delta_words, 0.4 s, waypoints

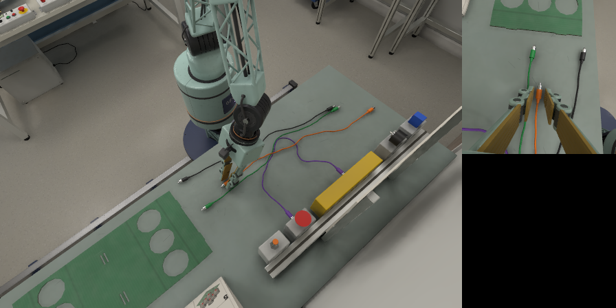R -84 920 386, -28 94 -19, -58 0 81, 27. Base. Camera 953, -7 88 47, 100 8 0

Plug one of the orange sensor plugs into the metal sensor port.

R down 5 tipaway 0 B500500500
